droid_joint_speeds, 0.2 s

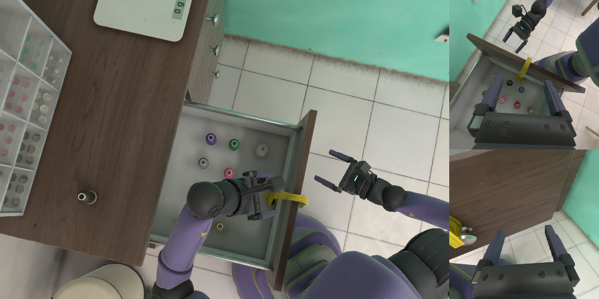R joints -31 53 -16 112 -123 -13 -25, 279 -193 80, 82 41 -39, 45 -89 0, 68. L joints 59 29 -41 112 -81 94 -43, 306 -2 288, -30 -64 -71, -90 43 0, 68. Torso joints 233. Camera 333 92 1098, 12 -8 -99, -53 -85 0

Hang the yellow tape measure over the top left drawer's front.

done
